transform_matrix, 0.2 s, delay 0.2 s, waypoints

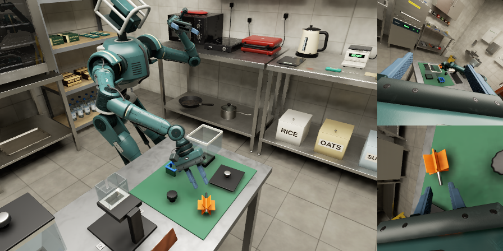R 647 -526 73, 56 -31 -77, -83 -27 -49, 34. L 354 120 497, 69 -72 -7, -67 -68 30, 110. Base. Camera 868 -1193 738, -32 80 -51, 93 36 -2
right matrix: 0.056 -0.827 0.559 0.647 -0.912 -0.270 -0.309 -0.526 0.407 -0.492 -0.770 0.073; gripper: 0.034
left matrix: 0.263 -0.672 0.692 0.354 0.159 -0.677 -0.718 0.120 0.952 0.299 -0.071 0.497; gripper: 0.110
base: 0.000 0.000 0.000

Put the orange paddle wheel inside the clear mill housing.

right matrix: 0.055 -0.827 0.560 0.662 -0.912 -0.270 -0.310 -0.535 0.408 -0.493 -0.769 0.050
left matrix: 0.263 -0.672 0.692 0.353 0.159 -0.677 -0.718 0.120 0.952 0.299 -0.071 0.497
base: 0.000 0.000 -0.001
